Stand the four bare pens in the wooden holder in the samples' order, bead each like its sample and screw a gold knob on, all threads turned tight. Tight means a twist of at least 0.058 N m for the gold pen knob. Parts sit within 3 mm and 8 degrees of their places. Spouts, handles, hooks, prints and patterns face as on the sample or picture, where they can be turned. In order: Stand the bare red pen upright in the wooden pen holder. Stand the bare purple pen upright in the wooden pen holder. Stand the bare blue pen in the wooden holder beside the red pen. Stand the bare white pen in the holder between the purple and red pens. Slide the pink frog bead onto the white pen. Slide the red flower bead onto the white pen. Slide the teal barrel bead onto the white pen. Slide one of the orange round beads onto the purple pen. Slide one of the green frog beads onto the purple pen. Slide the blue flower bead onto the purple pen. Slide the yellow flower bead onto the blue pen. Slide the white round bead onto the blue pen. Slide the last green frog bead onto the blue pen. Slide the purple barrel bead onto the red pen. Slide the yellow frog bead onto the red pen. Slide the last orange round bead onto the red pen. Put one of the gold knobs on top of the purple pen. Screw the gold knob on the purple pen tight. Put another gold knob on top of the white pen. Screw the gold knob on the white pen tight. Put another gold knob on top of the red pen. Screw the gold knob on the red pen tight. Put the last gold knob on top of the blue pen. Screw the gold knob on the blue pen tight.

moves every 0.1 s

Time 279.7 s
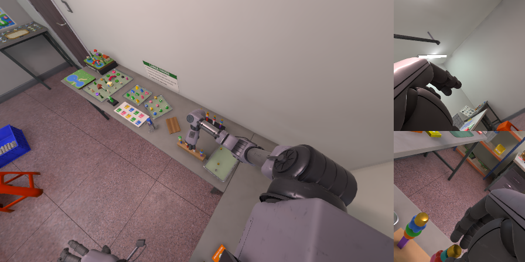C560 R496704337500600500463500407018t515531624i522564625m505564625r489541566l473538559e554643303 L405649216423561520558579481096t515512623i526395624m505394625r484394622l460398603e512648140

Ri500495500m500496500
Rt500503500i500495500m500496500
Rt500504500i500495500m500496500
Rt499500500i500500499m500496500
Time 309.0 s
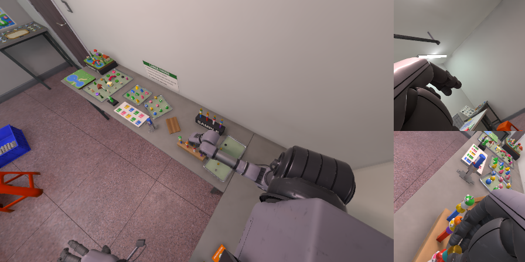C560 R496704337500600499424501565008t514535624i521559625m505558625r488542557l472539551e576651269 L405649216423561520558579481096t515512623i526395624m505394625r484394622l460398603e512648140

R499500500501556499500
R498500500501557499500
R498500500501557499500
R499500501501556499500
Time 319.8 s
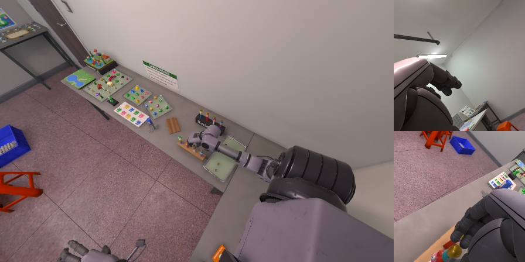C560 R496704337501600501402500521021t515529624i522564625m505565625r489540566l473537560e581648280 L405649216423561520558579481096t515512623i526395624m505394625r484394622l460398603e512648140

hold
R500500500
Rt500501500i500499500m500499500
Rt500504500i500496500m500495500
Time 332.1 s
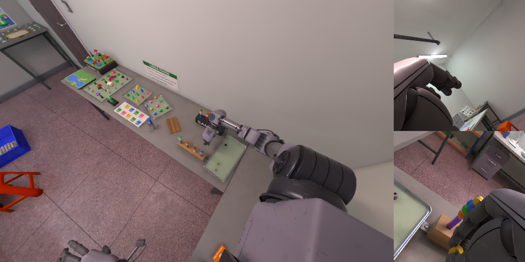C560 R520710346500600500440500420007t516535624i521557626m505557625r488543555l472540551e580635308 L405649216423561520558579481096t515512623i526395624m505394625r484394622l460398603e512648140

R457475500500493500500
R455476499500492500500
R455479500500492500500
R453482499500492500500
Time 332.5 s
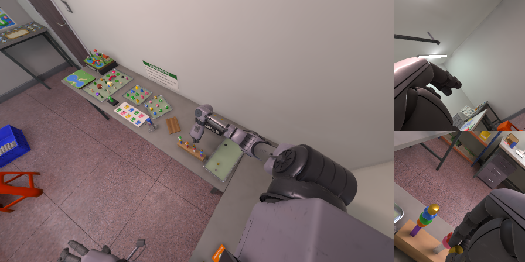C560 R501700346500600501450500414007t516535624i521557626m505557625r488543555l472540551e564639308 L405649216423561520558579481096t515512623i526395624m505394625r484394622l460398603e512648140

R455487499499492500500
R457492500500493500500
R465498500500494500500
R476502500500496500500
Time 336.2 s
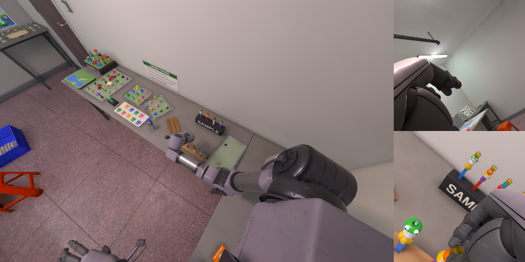C560 R483704346499600500559501581007t515534624i521556626m505557625r488543555l472540551e529649271 L405649216423561520558579481096t515512623i526395624m505394625r484394622l460398603e512648140

R500501500499558499500
R501501500500558499500
R502501500500557499500
R502501499499556499500
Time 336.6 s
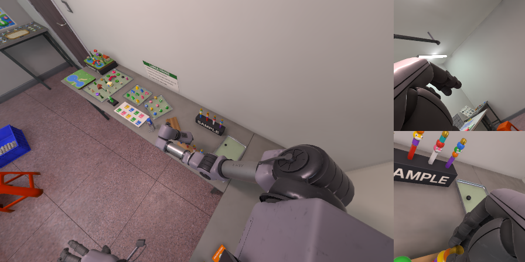C560 R483705346499600501599501513007t515534624i521556626m505557625r488543555l472540551e513638286 L405649216423561520558579481096t515512623i526395624m505394625r484394622l460398603e512648140

R502501499499548499500
R502501499499536500500
R502501499499520500500
R501501499499508500500
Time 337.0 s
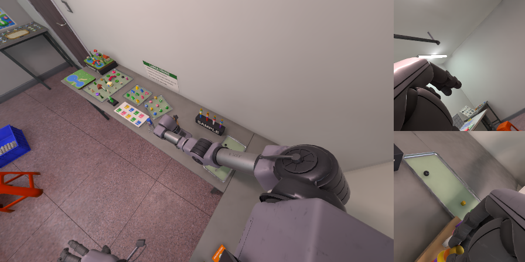C560 R483704346500600500592500461007t515534624i521556626m505557625r488543555l472540551e507629297 L405649216423561520558579481096t515512623i526395624m505394625r484394622l460398603e512648140

hold
hold
Rt502509498i500495498m500497499
Rt501503499i500498499m500499499
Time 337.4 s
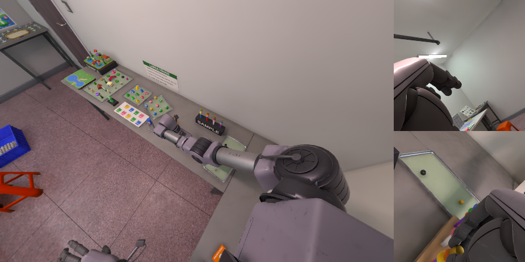C560 R483704346500600500592500460008t515534624i521556626m505557625r488543555l472540551e507628297 L405649216423561520558579481096t515512623i526395624m505394625r484394622l460398603e512648140

Rt500499500i500501500m500501500
hold
Ri500501500m500501500
R500500500t500499500i500501500m500501500
Rt500497500i500503500m500503500
Rt500494500i501508500m500507500r500499503l500499502
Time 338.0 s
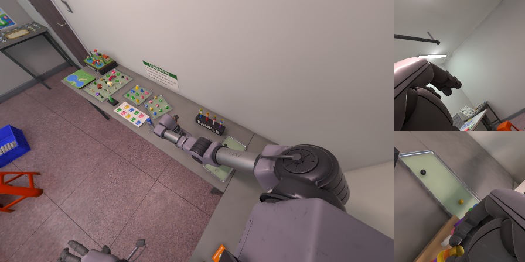C560 R483705346500600500592500460014t515530624i521559626m505560625r488543555l472540551e507628298 L405649216423561520558579481096t515512623i526395624m505394625r484394622l460398603e512648140

Rt500496500i501508500r500497506l501498505
Rt500498500i500505500m500503500r500498508l501498506
R500500500500496500500t500501500r500498506l500499505
R499500500500477500500r500500504l500500504
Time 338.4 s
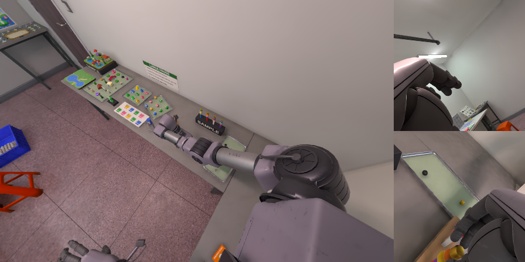C560 R483704346500600500594500465022t515528624i522565626m505565625r489540564l473538557e507628297 L405649216423561520558579481096t515512623i526395624m505394625r484394622l460398603e512648140

R499500500500456500500r500500503
R499500497500445500500
R499499498500443500500
R499499499501442500500
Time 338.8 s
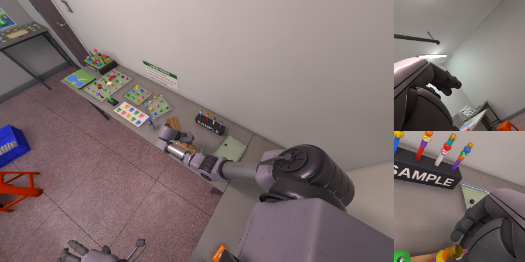C560 R483704346500600499592501539022t515528624i522565626m505565625r489540566l473538559e516641283 L405649216423561520558579481096t515512623i526395624m505394625r484394622l460398603e512648140

R500499499501443500500
R501499498501442500500
R500499498501442500500
R500499499501443500500
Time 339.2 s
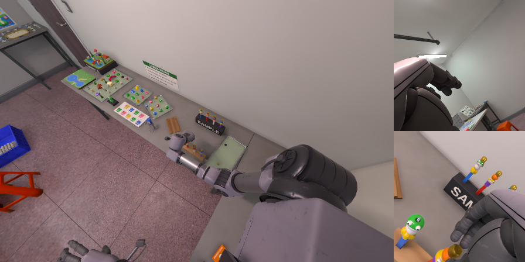C560 R483704345501600499534501594022t515528624i522565626m505565625r489540566l473538559e533650269 L405649216423561520558579481096t515512623i526395624m505394625r484394622l460398603e512648140

R501500499501443501500
R501500500500441501500
R501499500500442501500
R500499501501442501500
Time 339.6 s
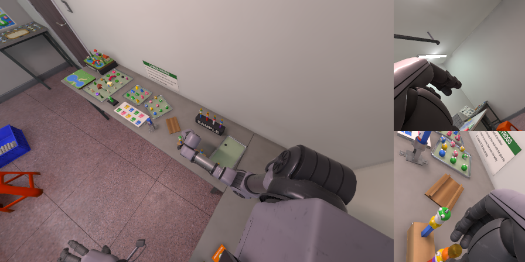C560 R483704345501600500454501589022t515528624i522565626m505565625r489540566l473538559e551654267 L405649216423561520558579481096t515512623i526395624m505394625r484394622l460398603e512648140

R501499500500442501500
R501499500500442501500
R500499501499441501500
R500499501499443501500
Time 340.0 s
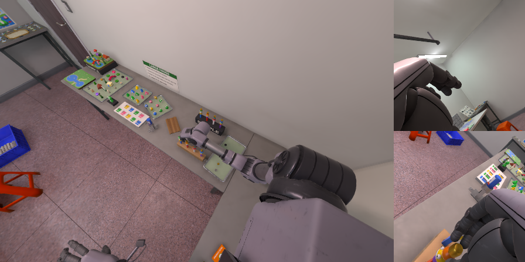C560 R483704345502600501403501526022t515528624i522565626m505565625r489540566l473538559e564651282 L405649216423561520558579481096t515512623i526395624m505394625r484394622l460398603e512648140

R500498501499442501500
R500499501499442501500
R500499501498442501500
R499498501498443501500
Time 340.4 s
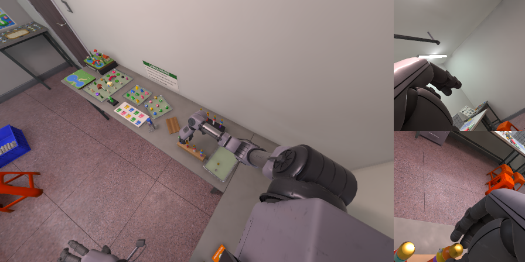C560 R484704345500600501415501447022t515528624i522565626m505565625r489540566l473538559e558644300 L405649216423561520558579481096t515512623i526395624m505394625r484394622l460398603e512648140

R499498501499443501500
R499499500499441500500
R499499500499442499500
R499499499499442499500
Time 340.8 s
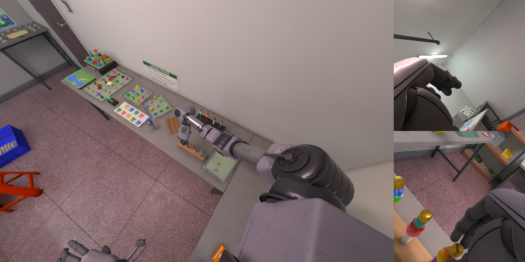C560 R484704346499600501482500402022t515528624i522565626m505565625r489540566l473538559e533636308 L405649216423561520558579481096t515512623i526395624m505394625r484394622l460398603e512648140

R498498499500444499500
R499498499500453499500
R499499499500464499500
R500499500500478499500
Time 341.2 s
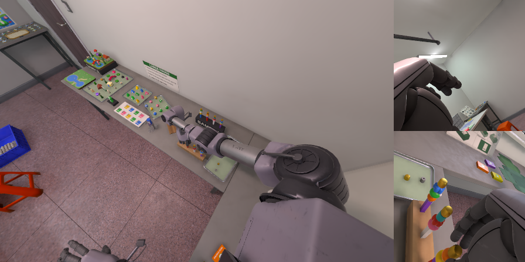C560 R483704346499600500541500409022t515528624i522565626m505565625r489540566l473538559e513625308 L405649216423561520558579481096t515512623i526395624m505394625r484394622l460398603e512648140

hold
hold
hold
Rt500502500i500497500m500499500
Rt500505500i499494500m500496500
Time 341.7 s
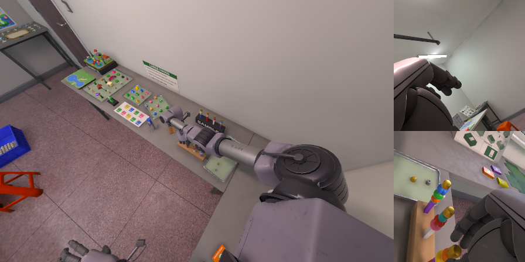C560 R483704346499600500544500410021t515529624i522565626m505564625r489540566l473538559e511624307 L405649216423561520558579481096t515512623i526395624m505394625r484394622l460398603e512648140

hold
Rt500505500i499493499m500496500
Rt500505500i499494499m500496500
Rt501500500i500499500m500496501
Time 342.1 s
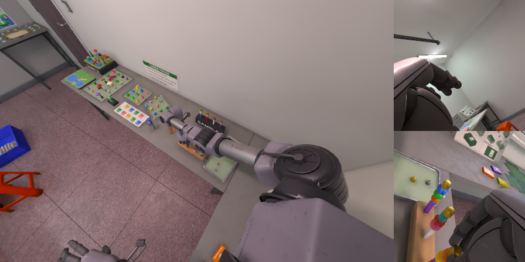C560 R483703346499600500544500410011t514533625i521558626m505560625r489540566l473538559e511624307 L405649216423561520558579481096t515512623i526395624m505394625r484394622l460398603e512648140

Rm500495500
Rt501506498i500497499m500499499
Rt500512497i500494498m500499498r500500498l500500498
Rt500514496m500498498r500500497
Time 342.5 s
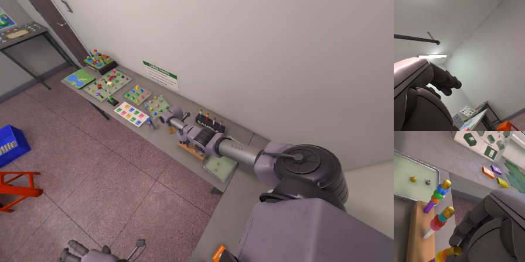C560 R483704346499600500544500410010t515534624i521558626m505559625r489540566l473538559e511624307 L405649216423561520558579481096t515512623i526395624m505394625r484394622l460398603e512648140

R500500500500504500500t501512497i499494498m500496498l500500497
R501500500500523499500m500495498r500500497
R502500500500544499500i499493498r500500497l500500498
R503500501500555499500m500494498l500500498
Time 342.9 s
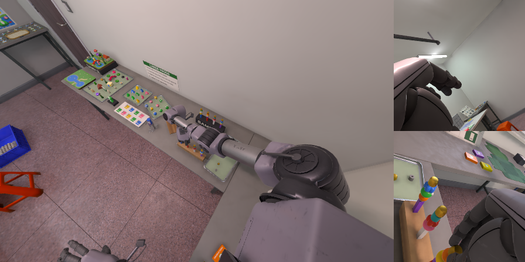C560 R483704346501600501514501401008t514535624i521558626m505559625r489540562l473538556e518628308 L405649216423561520558579481096t515512623i526395624m505394625r484394622l460398603e512648140

R502500500499557500500t502513496i499492497m500494497r500500497l500500498
R500500499499557501500t502514495m500493497l500501498
R501500499500558501500t502515495r500501497l500501498
R501500498500559501500l500501498
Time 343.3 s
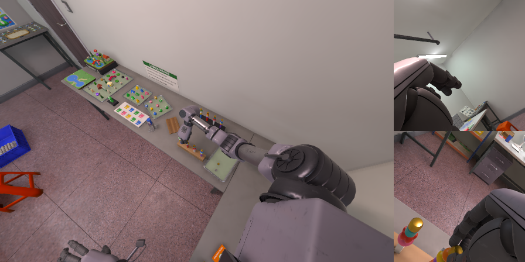C560 R484704346502600500437501422008t514535624i521557625m505558625r488541558l473539553e545640306 L405649216423561520558579481096t515512623i526395624m505394625r484394622l460398603e512648140

R500500498500557502500r500501498l500501498
R499500499500558502500
R499500499500558502500
R499500499500559501500t503514495r500501499l500501499
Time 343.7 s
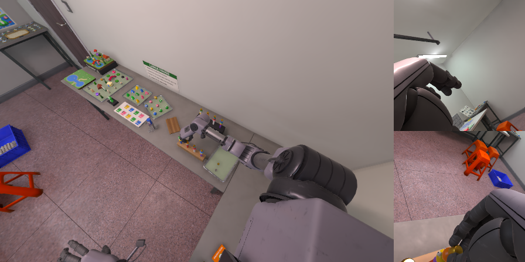C560 R484704345501600499400501493008t514535624i521557625m505559625r488541557l472540551e564647294 L405649216423561520558579481096t515512623i526395624m505394625r484394622l460398603e512648140

R499500499501558501500
R498500499501558501500
R499500499501557500500
R499500500501557500500
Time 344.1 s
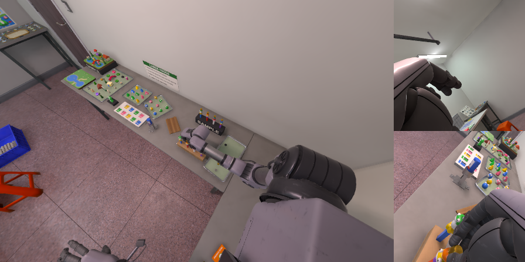C560 R484704345500600498426501568008t514535624i521558625m505558625r488542556l472541551e561653275 L405649216423561520558579481096t515512623i526395624m505394625r484394622l460398603e512648140

R498500500502559500500
R498499500502558499500
R498499500501558499500
R498500501501558499500
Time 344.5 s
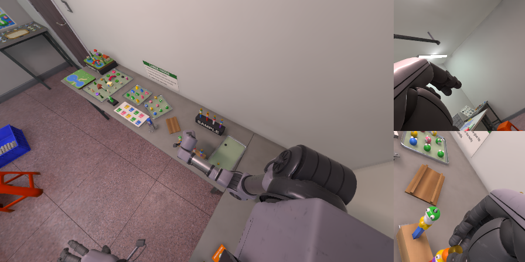C560 R483704345499600499500501600008t515535624i521558625m505559625r488542556l472541551e545653266 L405649216423561520558579481096t515512623i526395624m505394625r484394622l460398603e512648140

R499500501501559499500
R499499500500558499500
R499499500500558499500
R499499501500557499500
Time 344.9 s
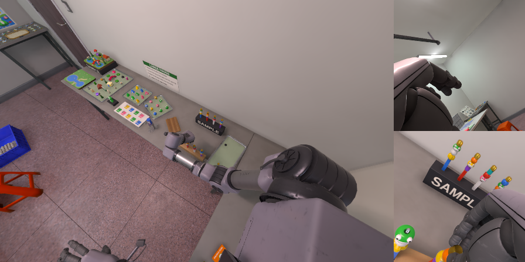C560 R483704345499600500574501567008t515535624i521558625m505559625r488542556l472541551e525647273 L405649216423561520558579481096t515512623i526395624m505394625r484394622l460398603e512648140

R500499501500558499500
R500499501499558499500
R501499500499556499500
R501499500499548499500
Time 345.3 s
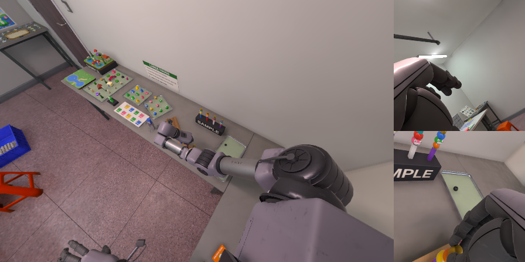C560 R483704346499600501600501493008t515535624i521558625m505558625r488542556l472541551e511635290 L405649216423561520558579481096t515512623i526395624m505394625r484394622l460398603e512648140

R501499500499537499500t501510497i499494498m500495497
R501499500499521499500t500503499i500498499m500498499
Rt500499500i500501500m500501500
hold
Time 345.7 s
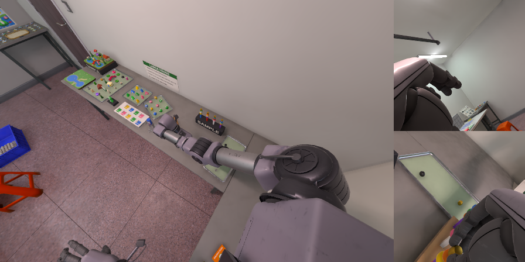C560 R483704346501600500591499459010t514534624i521558625m505559625r488542556l472541551e507628297 L405649216423561520558579481096t515512623i526395624m505394625r484394622l460398603e512648140

Ri500501500m500501500
Rt501500500i500501500m500501500
Rt501497500i500503500m500503500
Rt501495500i501506500m500505500r500499503l500499502
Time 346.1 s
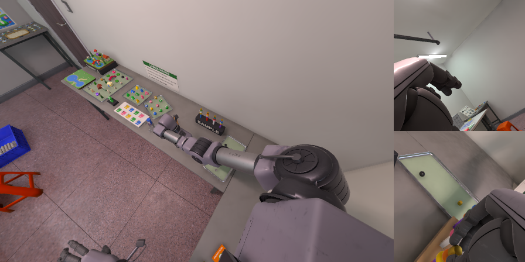C560 R483704346501600500591499460013t515533624i522560625m505561625r488542556l472541551e507628297 L405649216423561520558579481096t515512623i526395624m505394625r484394622l460398603e512648140

Rm500504500r500499505l501498505
Rt500498500i500503500m500502500r500499506l501497505
Rr500499506l500498506
Rr500499505
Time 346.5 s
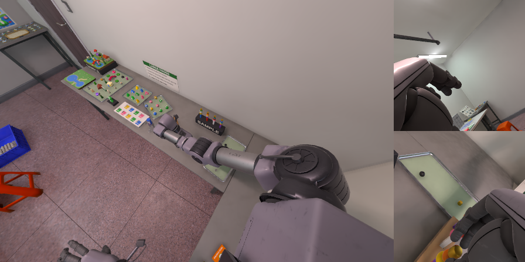C560 R483704346501600500591499460021t515529624i522565625m505565625r489541562l473537556e507628297 L405649216423561520558579481096t515512623i526395624m505394625r484394622l460398603e512648140

Rl500500503
hold
Rr500500501
R500500500500496500500
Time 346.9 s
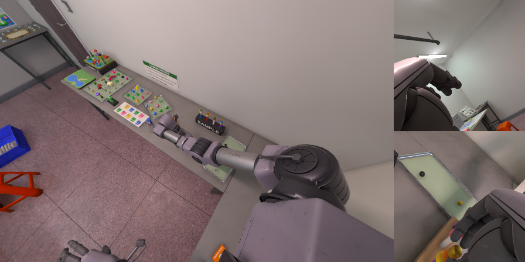C560 R483704346501600500592499460021t515529624i522565625m505565625r489540566l473537559e507628297 L405649216423561520558579481096t515512623i526395624m505394625r484394622l460398603e512648140

R499500500500477501500
R499501499500456501500
R500501497500445501500
R500501497500443500500
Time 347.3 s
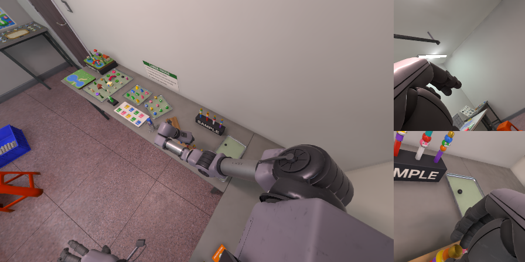C560 R483704346499600499598501521021t515529624i522565625m505565625r489540566l473537559e513638287 L405649216423561520558579481096t515512623i526395624m505394625r484394622l460398603e512648140

R500500499500443500500
R500500499501443500500
R501500499501442500500
R501500498501443500500
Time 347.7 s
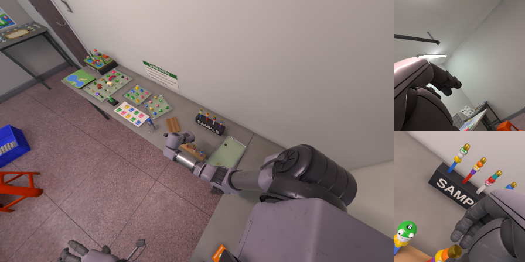C560 R483704345500600499552501585021t515529624i522565625m505565625r489540566l473537559e529649271 L405649216423561520558579481096t515512623i526395624m505394625r484394622l460398603e512648140

R500500499501442501500
R501500499501442501500
R501500500500442501500
R500499500500442501500
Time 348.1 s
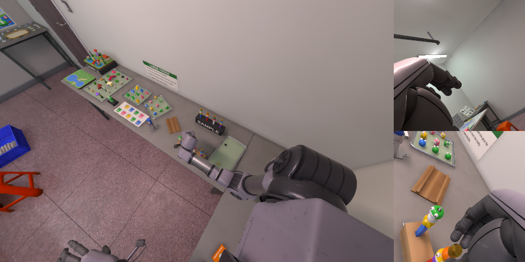C560 R483704345501600499472501596021t515529624i522565625m505565625r489540566l473537559e548653266 L405649216423561520558579481096t515512623i526395624m505394625r484394622l460398603e512648140

R500499500500443501500
R501499500500443501500
R501499501500443501500
R501499501500443501500
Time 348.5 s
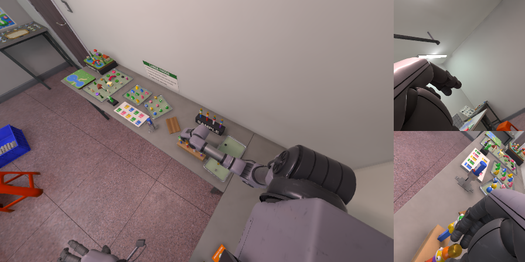C560 R484704345502600501411501545021t515529624i522565625m505565625r489540566l473537559e563652278 L405649216423561520558579481096t515512623i526395624m505394625r484394622l460398603e512648140

R500499500499442501500
R499499500498442501500
R499498501498443501500
R500498501499442501500
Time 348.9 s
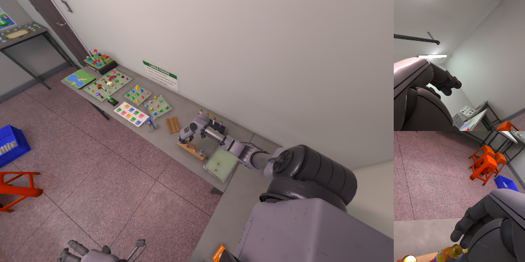C560 R484704345501600501406502465021t515529624i522565625m505565625r489540566l473537559e562646296 L405649216423561520558579481096t515512623i526395624m505394625r484394622l460398603e512648140

R500499501499442501500
R499499501499442500500
R498499500498441500500
R499498500499443499500
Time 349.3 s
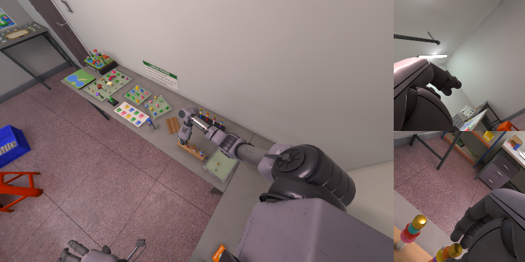C560 R484704346499600501462501407021t515529624i522565625m505565625r489540566l473537559e540639307 L405649216423561520558579481096t515512623i526395624m505394625r484394622l460398603e512648140

R499498500499443499500
R499499499499444499500
R498498499499452499500
R500498499500463499500
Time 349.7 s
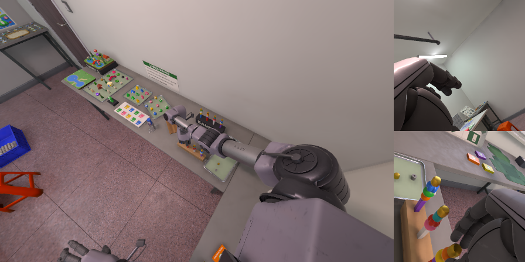C560 R483704346499600500533500405021t515529624i522565625m505565625r489540566l473537559e516627308 L405649216423561520558579481096t515512623i526395624m505394625r484394622l460398603e512648140

R500499499500479499500
R500500499500492499500
hold
Rt500502500i500498500m500498500
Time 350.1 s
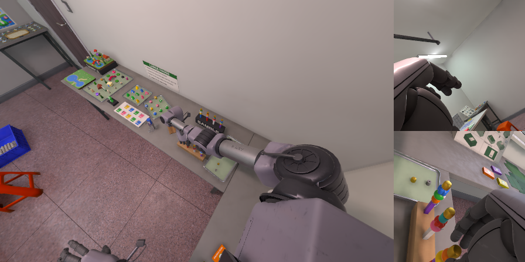C560 R484704345499600500544500410021t515529624i522565625m505565625r489540566l473537559e511625307 L405649216423561520558579481096t515512623i526395624m505394625r484394622l460398603e512648140

Rt500505500i499495500m500495500
Ri499494500
Rt500504500i499494500m500495500
Rt500504500i499494500m500495500
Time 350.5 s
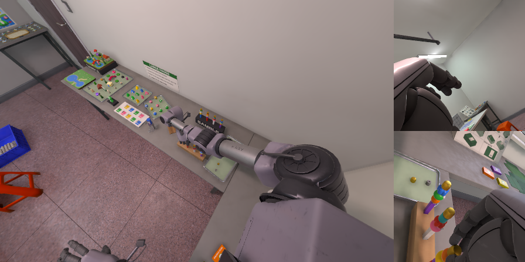C560 R484704345500600500544500410011t515533625i522559626m505559625r489540566l473537559e511625307 L405649216423561520558579481096t515512623i526395624m505394625r484394622l460398603e512648140

Rt500499500i500499500m500495500
Rt500502499i500497499m500499499
Rt501508497i500496498m500498498r500500499l500500499
Rt501514496i499494498m500497498r500500497l500500497
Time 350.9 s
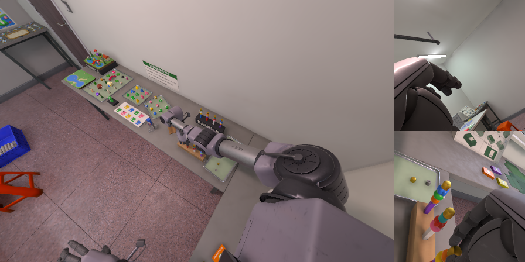C560 R484704345500600500544500410009t515533624i521558625m505558625r489540565l473538559e511625307 L405649216423561520558579481096t515512623i526395624m505394625r484394622l460398603e512648140

Rt501512497
R500499500500504500500r500500497
R500500500501523500500i499493498m500495498r500500497l500500498
R501501501501544500500l500500498
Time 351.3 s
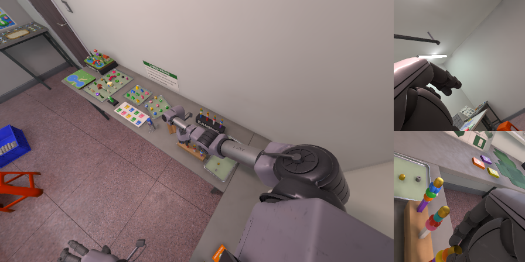C560 R483704346500600501524501403008t514534624i521558626m505558625r489540561l473538556e514627307 L405649216423561520558579481096t515512623i526395624m505394625r484394622l460398603e512648140

R502501501500555500500r500500497l500500498
R501500500499557500500t502513496l500501498
R500500499499558501500t502514495i499493497m500494497r500501497l500501498
R500500499499558501500i499492497l500501498
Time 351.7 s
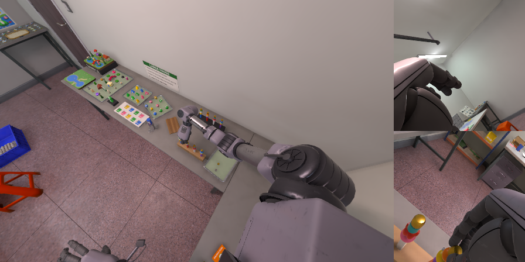C560 R483704346501600501446502416008t514535624i521557625m505558625r488541558l473538553e538638307 L405649216423561520558579481096t515512623i526395624m505394625r484394622l460398603e512648140

R500500499500558501500r500501498l500501498
R500500499500558501500r500501498
R500500498500558502500
R500500499500558502500
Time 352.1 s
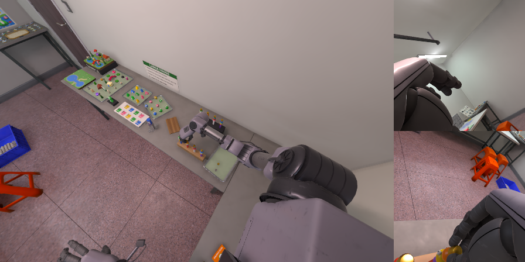C560 R484704345501600500402501482008t514535624i521557625m505558625r488542556l472539551e561645297 L405649216423561520558579481096t515512623i526395624m505394625r484394622l460398603e512648140

R499500499500557501500
R499500499501559501500
R499500499501558500500
R499500499501557500500
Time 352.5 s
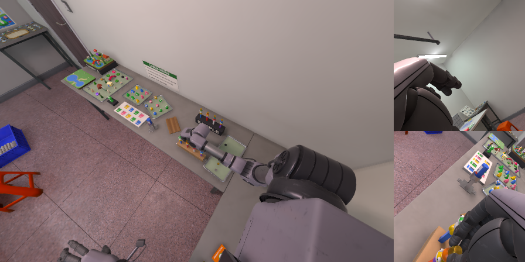C560 R483704345501600498421501561008t514535624i521557625m505558625r488542556l472539551e563652279 L405649216423561520558579481096t515512623i526395624m505394625r484394622l460398603e512648140

R498500500501558500500
R499500500501557499500
R499500500501559499500
R498500500501558499500
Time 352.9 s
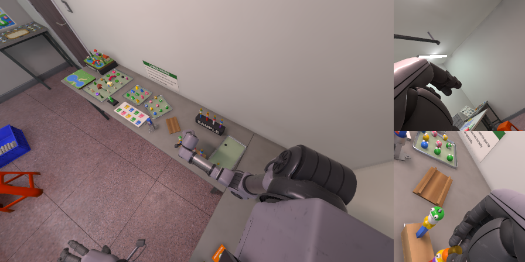C560 R483704345499600498490501600008t514535624i521557625m505558625r488542556l472539551e549653267 L405649216423561520558579481096t515512623i526395624m505394625r484394622l460398603e512648140

R499500500501558499500
R499500501501558499500t503514496r500501500l500501499
R499500501500558498500
R500499500500558498500
